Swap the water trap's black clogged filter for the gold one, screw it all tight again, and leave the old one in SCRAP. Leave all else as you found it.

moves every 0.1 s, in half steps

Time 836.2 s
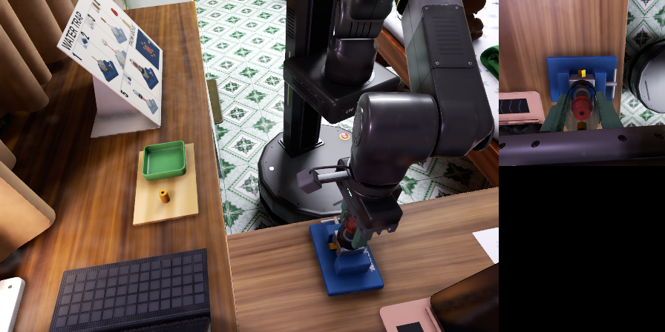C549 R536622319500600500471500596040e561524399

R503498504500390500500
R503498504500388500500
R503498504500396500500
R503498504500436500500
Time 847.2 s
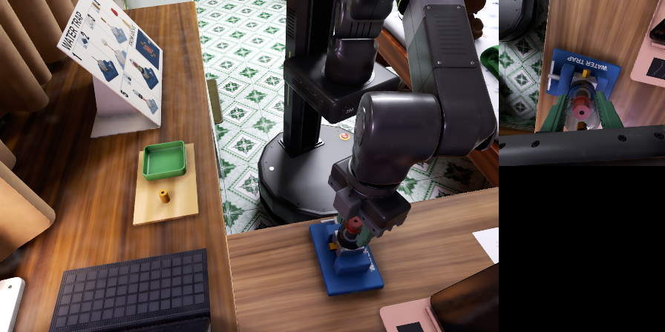C549 R536622319500600500554500416040e561524399

R500496502500394500500
R500496502500394500500
R502496502500396500500
R502496502500396498500
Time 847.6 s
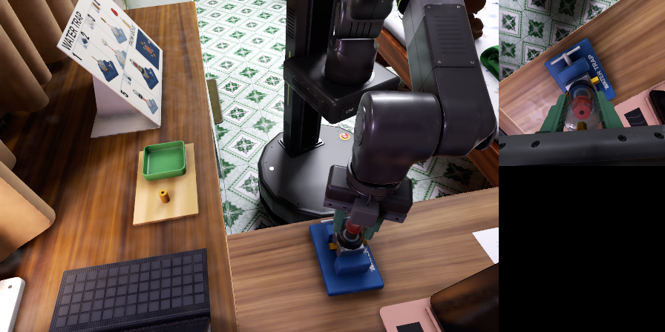C549 R536622319500600500598500480040e561524400

R502496502500396498500
R502496502500396500500
R502496502500396500500
R502496502502396500500
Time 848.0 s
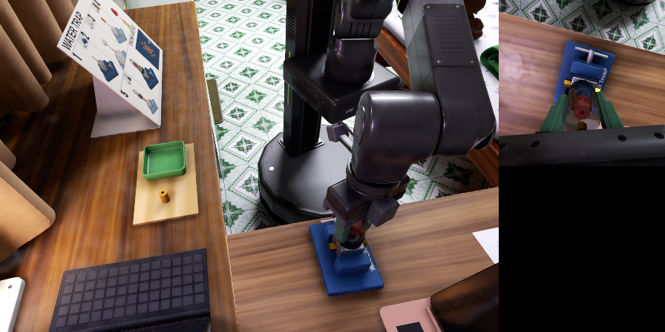C549 R536622319500600500584500555040e561524400

R502496502502396500500
R502496502502394500500
R502496502502394500500
R502496502502396500500
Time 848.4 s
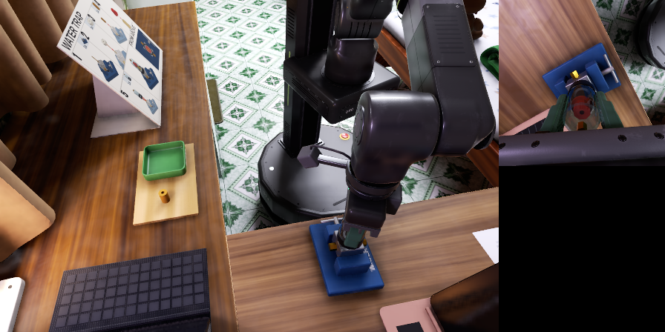C549 R536622319500600500520500598040e561524400

R502496502502396500500
R503494504502396500500
R503494504500396500500
R503492504500396500500
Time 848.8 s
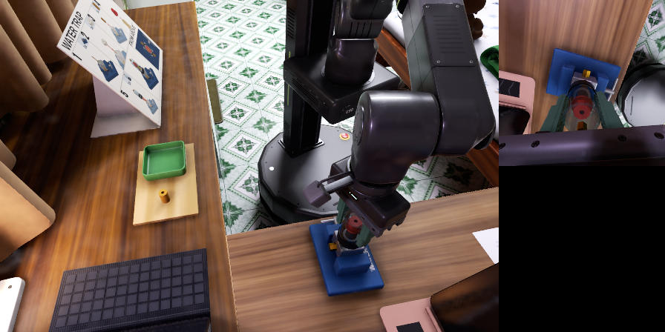C549 R536621319500600500445500583040e561524400

R503492504502402500500
R503496504502438500500
R500500502500478500500
hold
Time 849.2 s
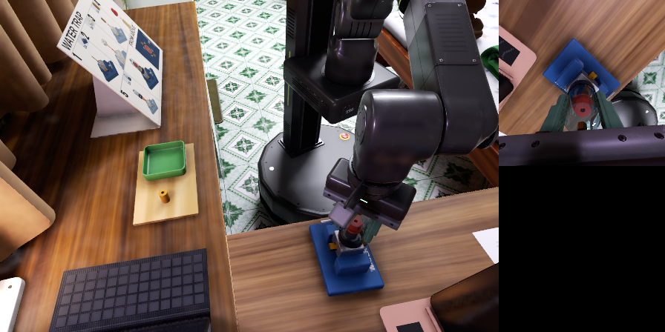C549 R536621319500600500418500557040e562524400

hold
R500478502
R500454502
R501424504
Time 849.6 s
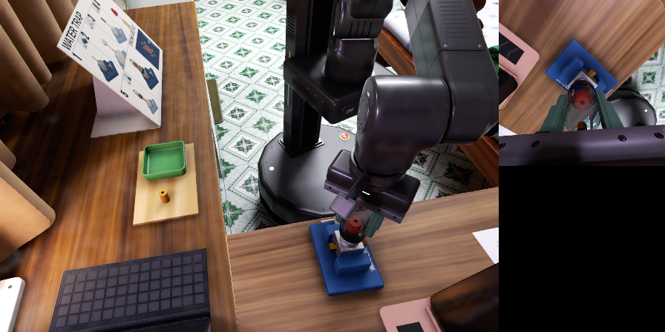C549 R536614319500600500418500558040e562523401

R503408504500504500500
R513410504500528500500
R527424506500554500500
R550452510500578500500
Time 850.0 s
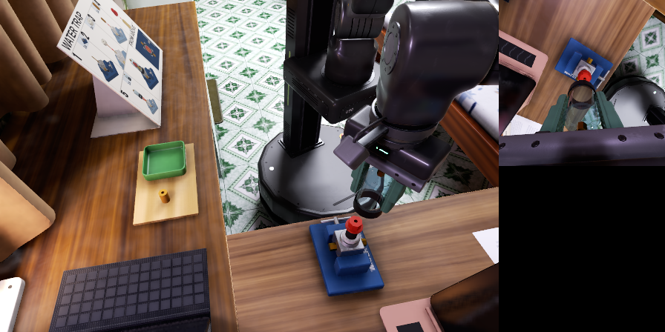C549 R540597320500600500438500578040e563518406

R571478514500596500500
R580494515500604500500
R580502515500604500500
R573518514500604500500
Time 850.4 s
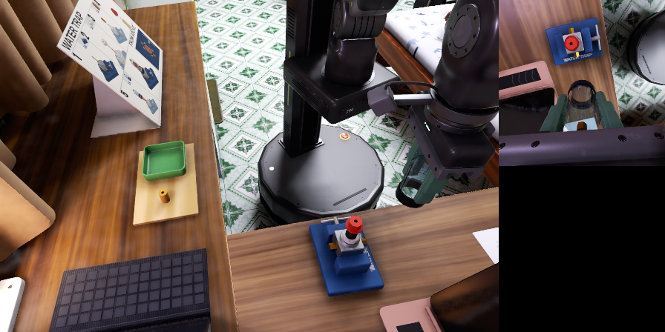C549 R555596322500600500500500600040e570514411

R565536513500604500500
R553554511500606500500
R538566508500606498500
R523572506500604498500
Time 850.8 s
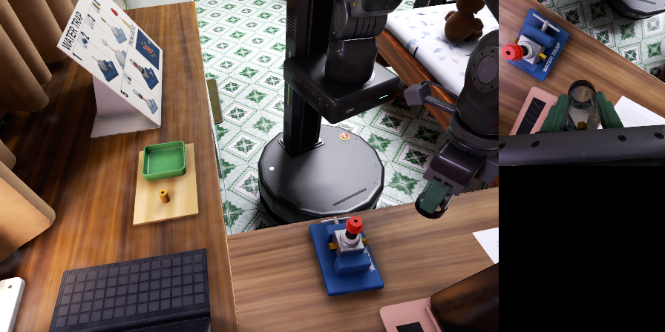C549 R566607324500600500571500570040e575515410

R515576506500600500500
R509578505500584500500
R502576502498564500500
R500562502498536500500
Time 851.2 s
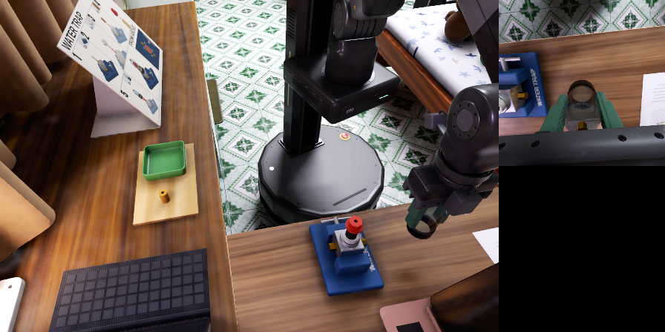C549 R568626325500600500599500511040e577520404

R501546504
R501522504
R500506502
hold
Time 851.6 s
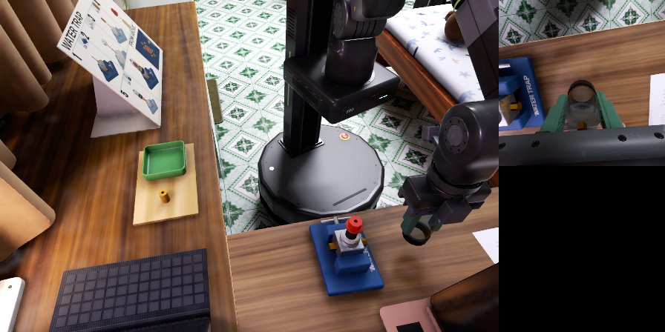C549 R568631325500600500600500510040e577522402

hold
R500510502
R500524502
R500532502
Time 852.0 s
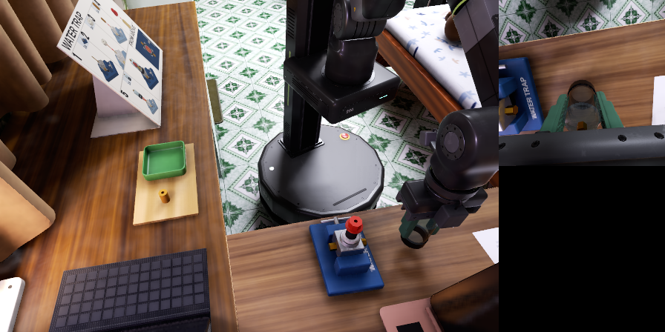C549 R568635325500600500600500510040e577523401

R500532502
R500524502
R500516502
hold
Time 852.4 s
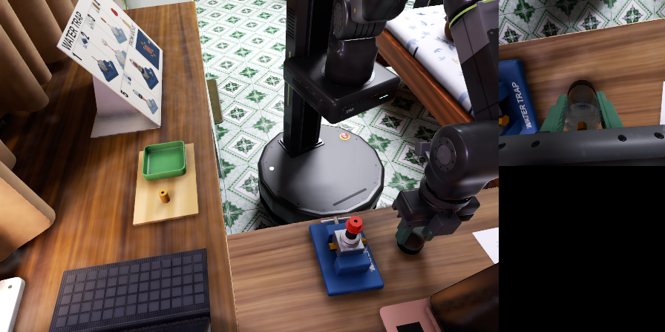C549 R568640325500600500600500510040e577525398

hold
hold
R500498502500500500522
hold
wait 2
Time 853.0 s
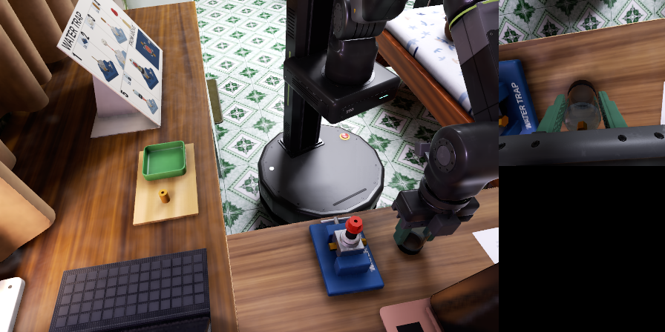C549 R568640325500600500600500510057e577525398

hold
hold
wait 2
R500476502
R500452502
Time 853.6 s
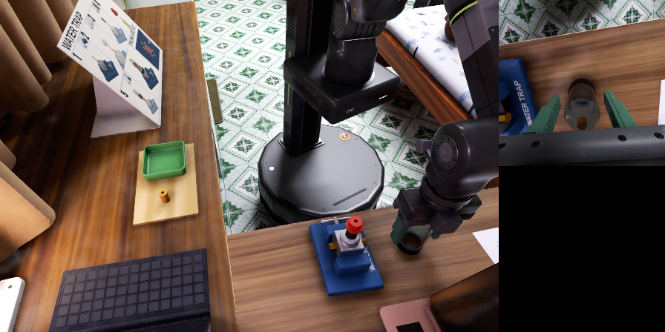C549 R568637325500600500600500510062e577525399

R500428502
R500418502500508500480
R496422503500540500500
R492436499500576500500
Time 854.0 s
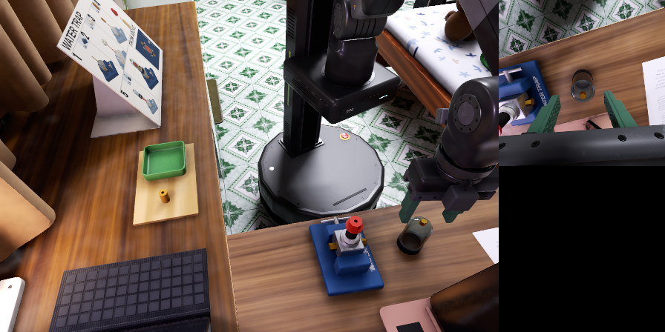C549 R568621325500600500599500489054e576519405

R481448497500598500500
R471454497500606500500
R461462496500608500500
R455470495500608500500
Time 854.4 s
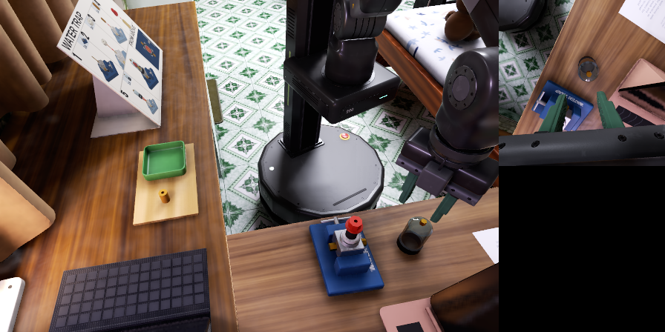C549 R560612323500600500562500421042e574517408

R450478494500608500500
R448484492500610500500
R446488495500610500500
R446492493500610500500
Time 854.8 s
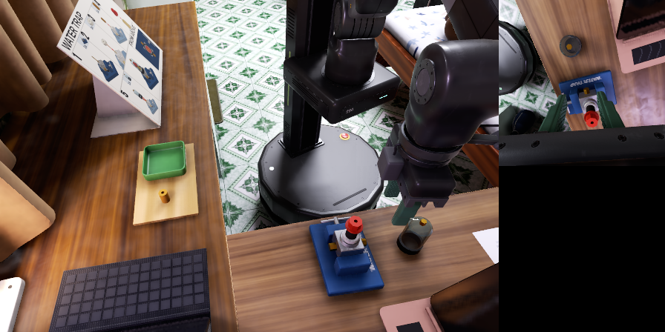C549 R549609321500600500484500401042e568517406

R446494493500610500500
R446498493500606502500
R450498494498598502500
R461498496498582500500
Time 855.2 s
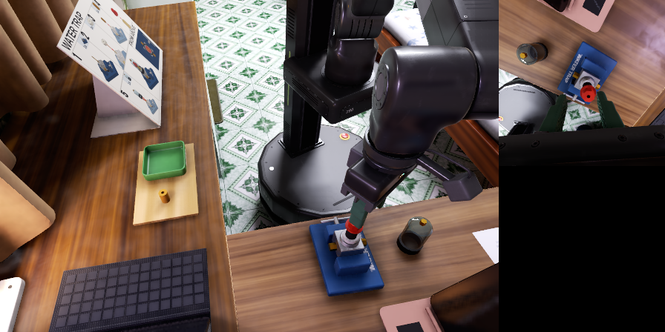C549 R538609319500600500420500440042e563520404

R478498500500548500500
R494498501500518500500
R500498502
hold
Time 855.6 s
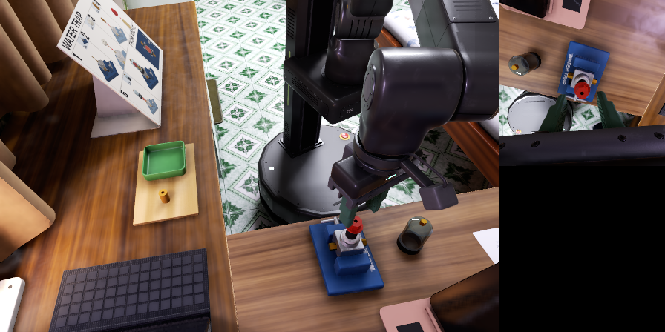C549 R536609319500600500412500452042e562521403

R500500502
R500516502
R501532504
R501534504
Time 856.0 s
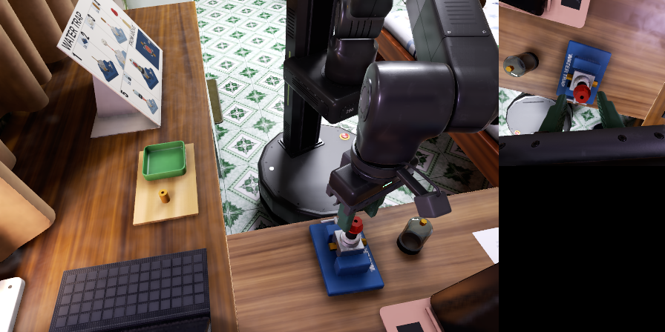C549 R536613319500600500412500452042e562521402

R500524502
R500512502
hold
hold
R502498502500498500460
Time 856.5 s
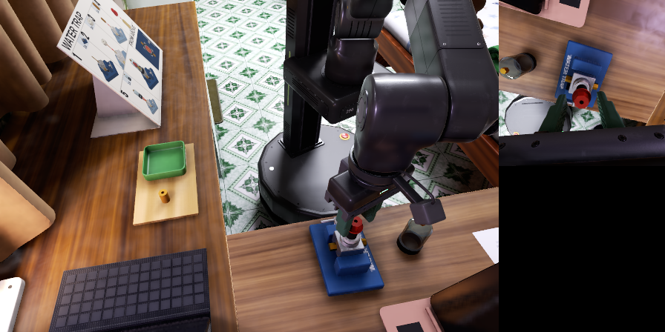C549 R536616319500600500412500452042e561522401

R502498502500498500460
R500498502500500500460
hold
R501498504500500500477
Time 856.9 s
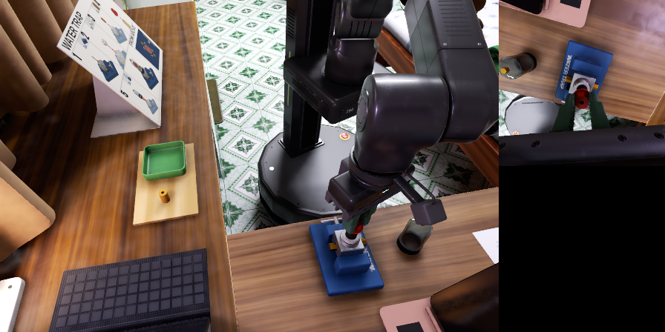C549 R536616319500600500413500452019e561523401

hold
hold
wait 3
R500498502500454502500
R500498502500408502500
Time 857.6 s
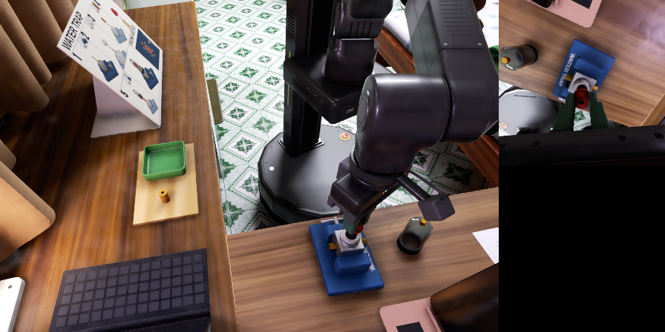C549 R536616319500600500426500432019e562522401

R500498502500392500500
R500498502500390500500
R500498502500388500500
R500498502500390500500
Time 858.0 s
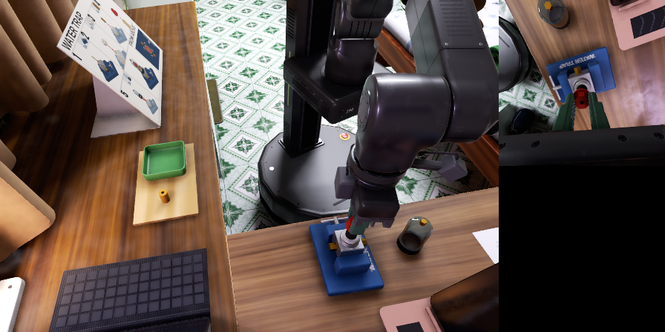C549 R536616319500600500490500401019e562522401

R500498502500390500500
R500498502500390500500
R500498502500388500500
R500498502500388500500
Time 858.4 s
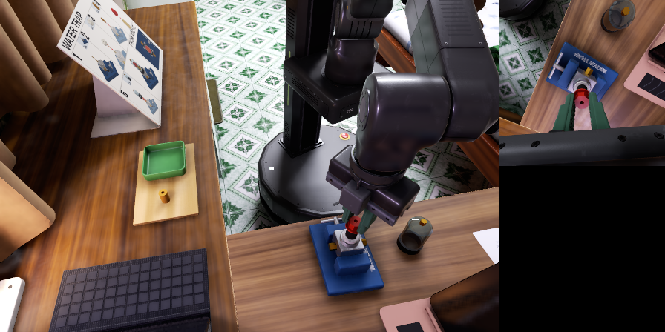C549 R536616319500600500574500433019e562522401

R500498502500390500500
R500498502500390500500
R500498502500390500500
R500498502500390500500
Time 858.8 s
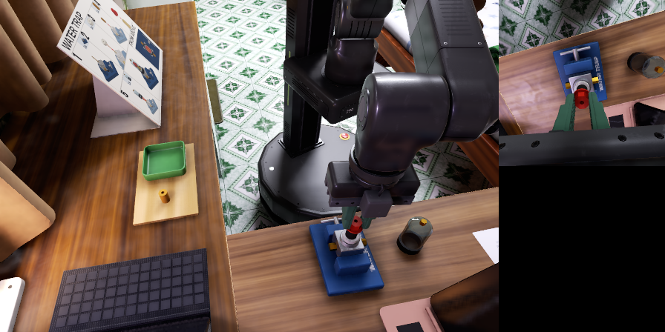C549 R536616319500600500600500499019e562522401

R500498502500388500500
R502498502500388500500
R502498502500390500500
R502498502500390500500
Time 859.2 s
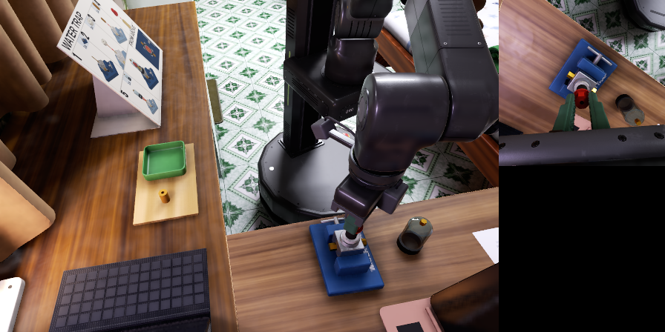C549 R536616319500600500560500580019e562522401

R502498502500390500500
R502498502500390500500
R502498502500388500500
R502498502500388500500
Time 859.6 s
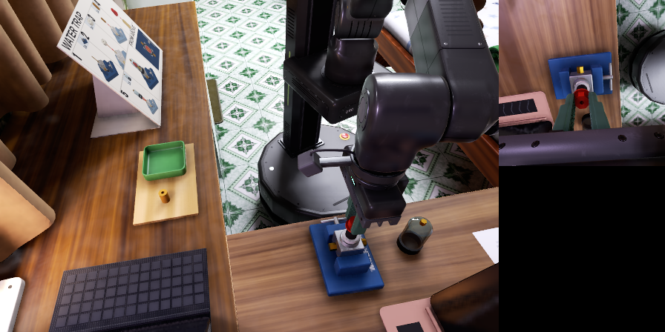C549 R536616319500600500480500598019e562522401

R502498502500390500500
R502498502500390500500
R502498502500388500500
R502498502500396500500
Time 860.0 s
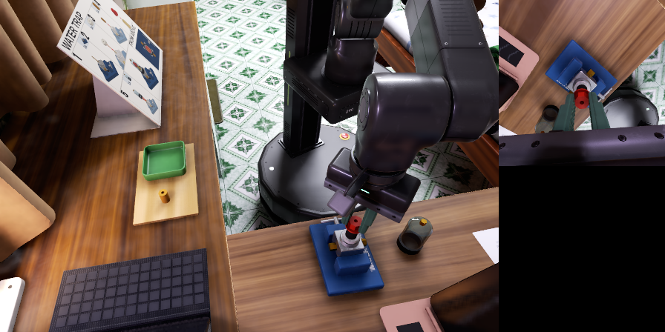C549 R536616319500600500414500552019e562522401

R502498502500436500500
R500498502500478500500
hold
hold
R503498504500500500513
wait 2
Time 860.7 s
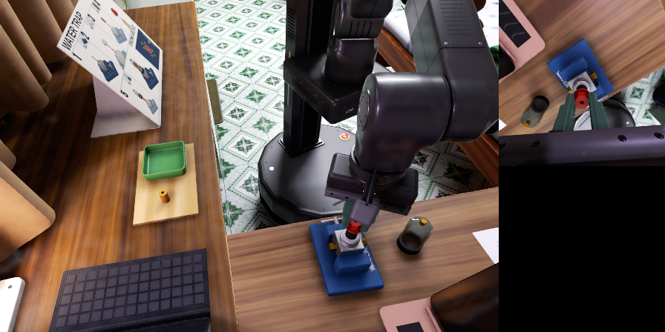C549 R536616319500600500406500535019e562522401

hold
R500498502
hold
R500498502500508500500
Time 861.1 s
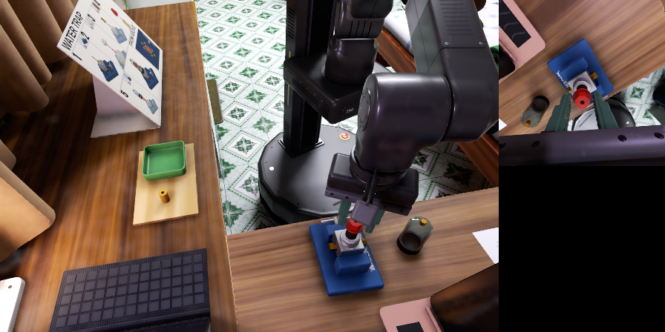C549 R536616319500600500406500535032e562522401

R501498504500544500500
R500498502500582500500
R500498502500600500500
R500498502500604500500
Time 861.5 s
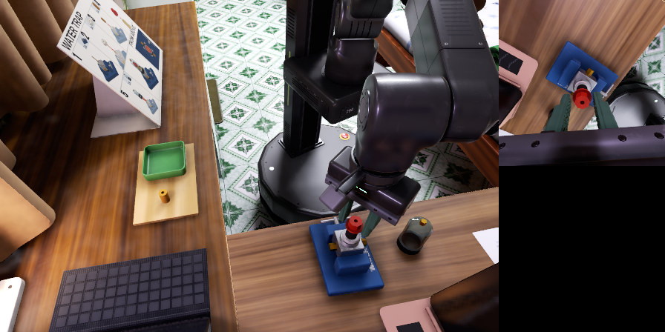C549 R536616319500600500435500576032e562522401

R501498504500604500500
R500498502500604500500
R500498502500604500500
R502498502500604500500
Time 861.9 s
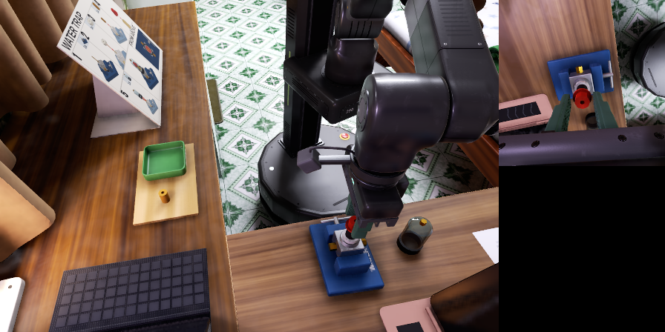C549 R536616319500600500508500600032e561523401

R503498504500604500500
R500498502500604502500
R500498502500604502500
R500498502498604500500
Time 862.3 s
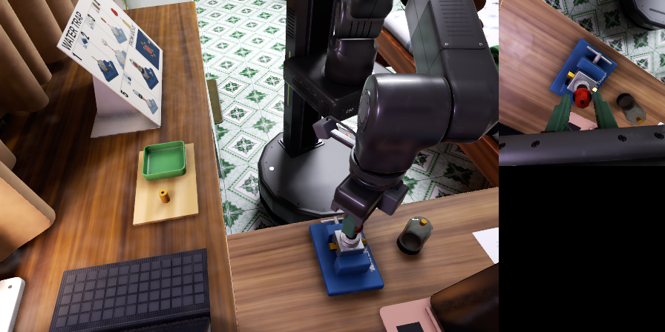C549 R536616319500600501576500565032e562523401

R501498504498604500500
R501498504500604500500
R502498502500604500500
R500498502500604500500
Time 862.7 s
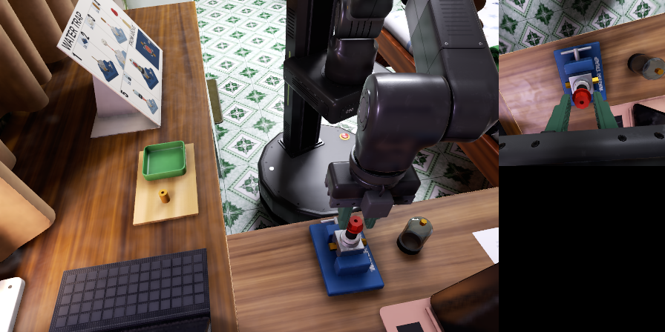C549 R536616319500600500600500492032e562522401

R500498502500604500500
R500498502500604500500
R500498502498604500500
R500498502498604500500
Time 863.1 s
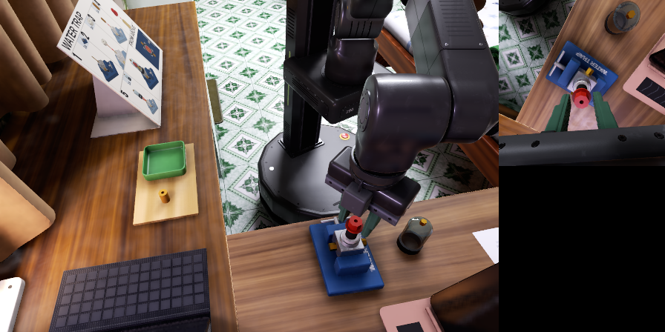C549 R536616319500600500565500424032e562522401

R501498504500604500500
R502498502500604500500
R502498502500604500500
R500498502498604500500
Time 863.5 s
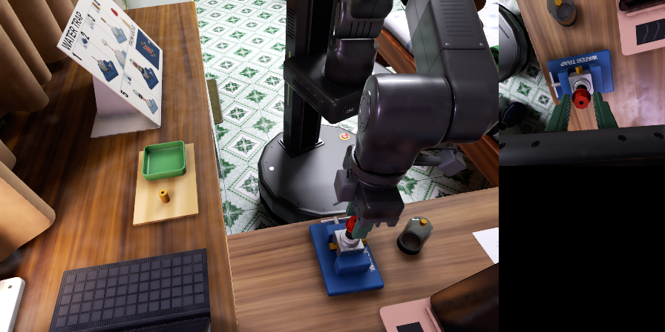C549 R536616319500600500501500400032e562523401

R500498502498604500500
R501496504500604500500
R501498504500604500500
R500498502500598500500
